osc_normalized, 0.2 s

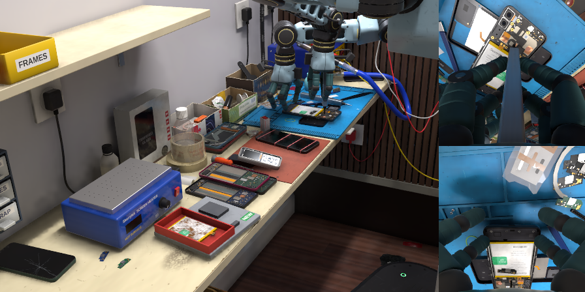R 510 -1 22, 0 0 -100, 23 -97 0, 54, tips 19 -35 118, 19 35 117, -19 34 117, -19 -35 117. L 397 -16 77, 7 4 -100, -75 66 -3, 7, tips 18 13 131, 19 -10 131, -19 -5 130, -19 5 130. Base. Camera -528 1255 645, 66 -62 -42, -70 -71 -5

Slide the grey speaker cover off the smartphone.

[0.000, 0.000, -0.020, 0.000, 0.000, 0.000, 0.04, 0.000, 0.000, 0.000, 0.000, 0.000, 0.000, 0.000, 0.000, 0.000, 0.000, 0.000, 0.000, 0.000, 0.000, 0.000, 0.000, 0.000, 0.000, 1.00, 0.000, 0.000, 0.000, 0.000, 0.000, 0.000, 0.000, 0.000, 0.000, 0.000, 0.000, 0.000, 0.000, 0.000, 0.000]
